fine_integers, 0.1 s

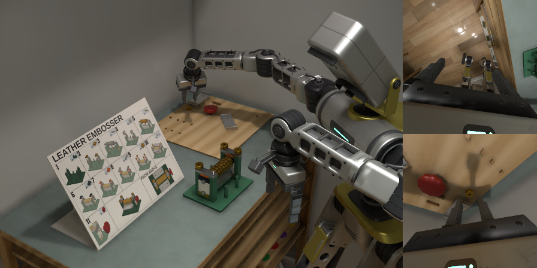R 300 -779 74, -1 -34 -94, 100 -1 -1, 34. L 369 165 263, 0 0 -100, 0 -100 0, 110. Base. Camera 862 1045 1045, -27 -81 -51, -95 32 -1
30031,-77921,7448,20494,20249,-3637,3449,36882,16461,26319,31407,27,11,11000,0,0,0

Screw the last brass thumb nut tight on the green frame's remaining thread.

30091,-77807,7282,20472,20232,-3641,3449,36875,16462,26318,31410,24,8,11000,-8,1,-1
